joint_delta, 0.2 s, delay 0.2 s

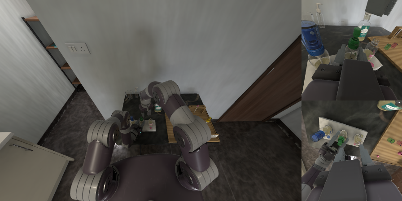R joints -22 35 27 78 0 39 1, 478 -16 201, 1 0 -100, 37 -93 0, 48. L joints -13 64 52 79 -17 -94 -5, 477 27 93, 85 -50 -18, -51 -86 0, 39. Torso joints 760. Base. Head -6 49. Camera 20 -7 888, 66 -7 -75, -10 -100 0

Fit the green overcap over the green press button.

R608499539533496429508501 L499500500500501499500490 B500500500
